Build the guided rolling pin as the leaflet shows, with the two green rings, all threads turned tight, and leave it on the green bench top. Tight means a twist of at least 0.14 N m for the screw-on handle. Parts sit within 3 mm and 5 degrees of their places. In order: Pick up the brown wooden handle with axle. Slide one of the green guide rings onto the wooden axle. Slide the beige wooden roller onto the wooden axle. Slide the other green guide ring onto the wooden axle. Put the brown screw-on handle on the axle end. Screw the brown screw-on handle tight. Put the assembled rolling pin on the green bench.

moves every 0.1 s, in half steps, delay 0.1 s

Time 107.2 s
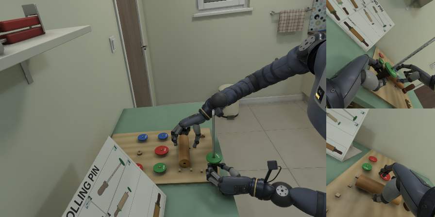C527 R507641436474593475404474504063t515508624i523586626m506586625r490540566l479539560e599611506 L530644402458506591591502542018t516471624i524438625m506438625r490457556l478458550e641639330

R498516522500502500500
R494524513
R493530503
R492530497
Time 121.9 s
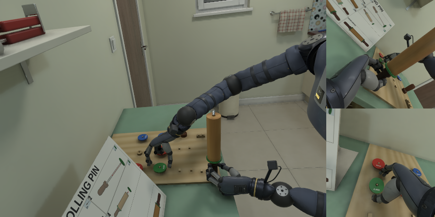C527 R479650418490595471405500532067t515506624i523588626m506588625r490541566l478540559e566601482 L530644402458506591591502542018t515472624i524439625m506438625r490457556l478458550e641640330

R499514496m500495500
Rt500504500i500497500m500495500
Rt500504500i500497500m500495500
R498500501t500504500i500497500m500495500
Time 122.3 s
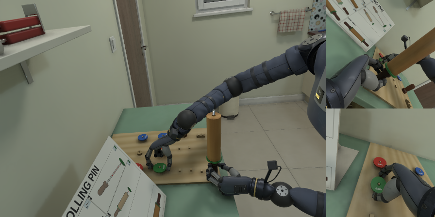C527 R479652418490595471405500532058t515511624i523585626m506583625r490541566l478540559e566602480 L530644402458505591591502542018t515472624i524439625m506438625r490457556l478458550e641640330

Rt500504500i500496500m500495500
Rt500499500i500496500m500495500
Ri500496500m500495500
Ri500495500m501500500
Ri500495500
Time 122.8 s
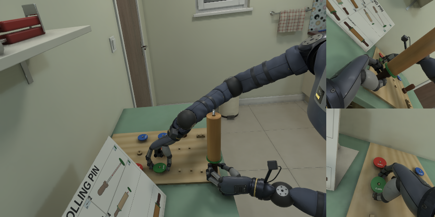C527 R479652418490595471405500532051t515511625i523580626m506576626r490541566l478540559e566602480 L530644402458506591591502542018t515472624i524439625m506438625r490457556l478458550e641640330

Ri500494500m500502500
Ri500499500m500499500
Rt500507499i500498499m500496499r500500499l501500499
R500496500i500498499r500500497l501500498
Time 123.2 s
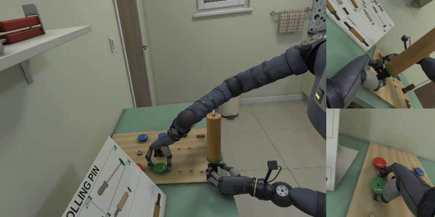C527 R479652418490595471405500532051t515510625i523575626m506577626r490541566l478540559e566602480 L530644402458506591591502542018t515472624i524439625m506438625r490457556l478458550e641640330

R500488500t501507499i500496499m500496499l501500497
R502478499t501506500r500500497
R506468500500498500500r500500497l500500498
R515452499500494500500l500500498e497476520
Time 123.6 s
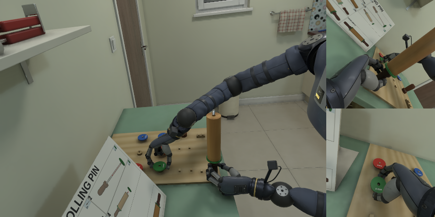C527 R479651418490595471405500532048t515512624i524576625m507575625r490541563l479540557e566601481 L530644402458506591591502542018t515472624i524439625m506438625r490457556l478458550e641640330

R523438498500490500500e500470528
R532428499500486500500t500507500r500501498l500501498e504470533
R542420497500484500500e505466536
R546414497500484500500
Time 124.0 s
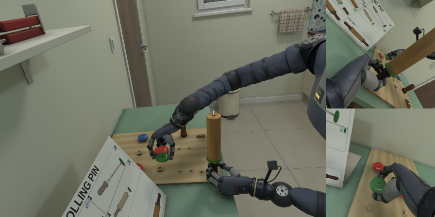C527 R483639417491595470404499527048t515512624i524575625m507575625r490540560l479540554e566596486 L530644402458505591591502542018t515472624i524439625m506438625r490457556l478458550e641639330

R545412495500482500500
R547414495501480497500
R547414495501482497500
R547414495500482500500e503456525
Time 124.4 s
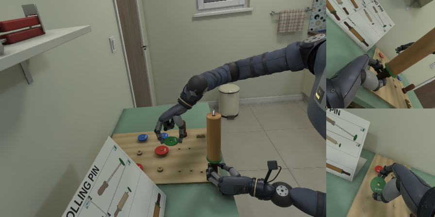C527 R494618416495595470401499512048t515512625i524575625m507575625r490541559l479541553e567588494 L530644402458505591591502542018t515472624i524439625m506438625r490457556l478458550e641639330

R547414495499482498500
R547414495499482498500
R545414495499482498500
R548418497500482500500
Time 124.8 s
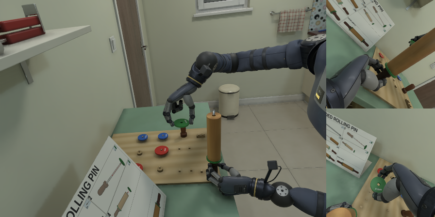C527 R505599415499595469400499499048t515512625i524575625m507575625r490541559l479541553e568579498 L530644402458505591591502542018t515472624i524439625m506438625r490457556l478458550e641639330

R550426496500484500500
R554444494499488498500
R555460494499490498500
R552478495e509482512
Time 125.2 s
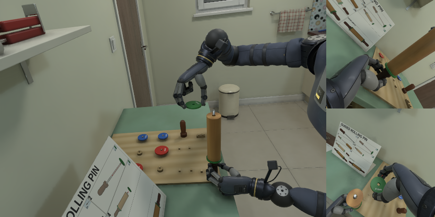C527 R515585415502595469401498489048t515512625i524576625m507575625r490541559l479541553e569572501 L530644402458505591591502542018t515472624i524439625m506438625r490457556l478458550e641639330

R545492495
R533500498
R521500498
R510500498
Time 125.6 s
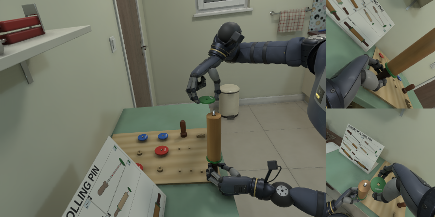C527 R526581414503595469401499486048t515512625i524575625m507575625r490541559l479541553e570570503 L530644402458505591591502542018t515472624i524439625m506438625r490457556l478458550e641639330

hold
hold
hold
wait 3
R500502494
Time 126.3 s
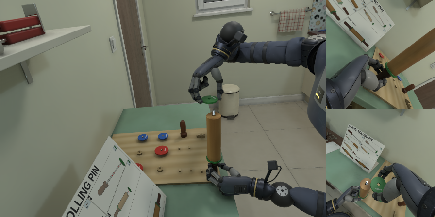C527 R528581414504595469401499486048t515512625i524576625m507575625r490541559l479541553e571570503 L530644402458505591591502542018t515472624i524439625m506438625r490457556l478458550e641639330

R500502489502500499500t501507500i499496500
R501504480
R504506471502500499500
R504506466504500499500
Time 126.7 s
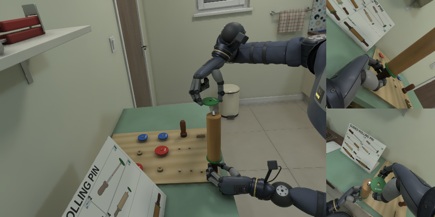C527 R528581411504595470401499486048t515512625i523575626m507575625r490541559l479541553e569570501 L530644402458505591591502542018t515472624i524439625m506438625r490457556l478458550e641639330

R505506468
R501508476503500501500
R501508485
R502508493
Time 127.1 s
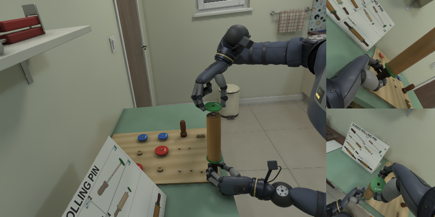C527 R529583404504596472401500485048t515512625i523575626m507575625r490541559l479541553e564569496 L530644402458505591591502542018t515472624i524439625m506438625r490457556l478458550e641639330

R499508498
R498508501
R498508501
R500508500
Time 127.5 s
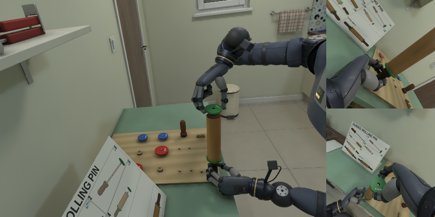C527 R529585404504596472401500485048t515512625i523575626m507575625r490541559l479541553e564570495 L530644402458505591591502542018t515472624i524439625m506438625r490457556l478458550e641639330

hold
R500502500
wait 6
R498502501499500498500
R498506501
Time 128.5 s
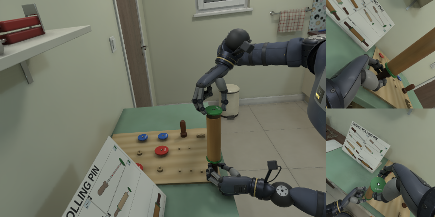C527 R529586404504596472401500485048t515512625i523575626m507575625r490541559l479541553e564570495 L530644402458505591591502542018t515472624i524439625m506438625r490457556l478458550e641639330

R498510501497500499500
R500512500
R500512500496500500500
R500512500t500505500i500497500m500498500
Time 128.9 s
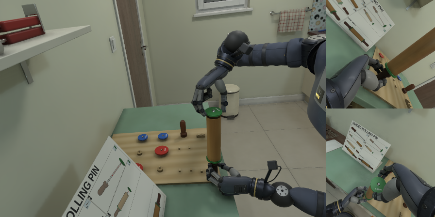C527 R529587404505596471401501485048t515512625i523575626m507575625r490541559l479541553e565572496 L530644402458505591591502542018t515472624i524439625m506438625r490457556l478458550e641639330

R498510501t500502500i500499500m500499500
R498508501498500501500t500499500i500501500m500501500
Rt500498500i500502500m500502500
Rt500497500i500504500m500504500
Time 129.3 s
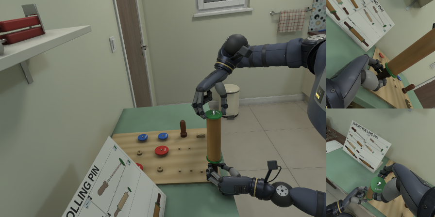C527 R529590404505595469401500485050t515511625i524576626m507576625r490541559l479541553e566574497 L530644402458505591591502542018t515472624i524439625m506438625r490457556l478458550e641639330

Rt500496500i500505500m500505500
Rt500493500i500511500m500511500r500500502l500499502 Lt499483495m500508497
Rt500497500r500499505l501498503
Rl501498503
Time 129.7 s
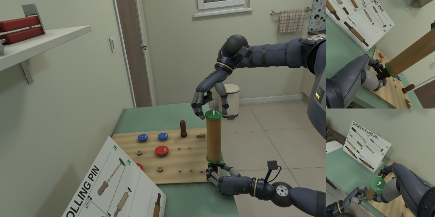C527 R529590404505595469401500485061t515506625i524583626m507582625r490541559l479540554e566574497 L530644402458505591591502542018t516472624i524439625m506438625r490457556l478458550e641639330

Rr500499504l500499503
hold
R499500503r499500502
R498496507l500500501
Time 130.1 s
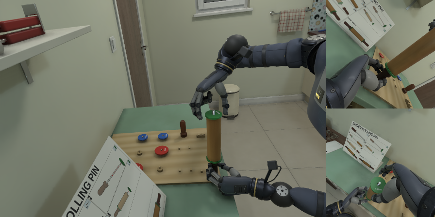C527 R529590404505595469401500485068t515505625i524589626m507588625r491540565l479538558e566574497 L530644402458506591591502542018t516472624i524439625m507438625r490457556l478458550e641639330

R498492516r500500501l500500501
R494486530500498500500
R493482543l500501501
R489488556503492501500
